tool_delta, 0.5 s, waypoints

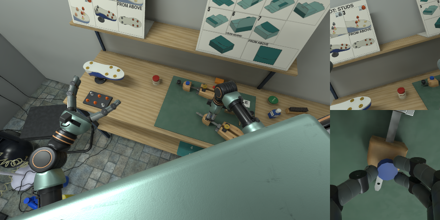R 249 779 383, -3 100 0, -33 -1 -94, 18, tips 0 -17 144, 12 18 146, -12 19 147. L -229 435 296, 43 -10 90, 87 31 -38, 126, tips 0 75 145, 12 -74 147, -12 -74 147. Base. Camera 863, 0 88 47, 100 0 0

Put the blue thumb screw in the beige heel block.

R500500504500500500485t500505498i500495498m500497499 L500500500 B500500500
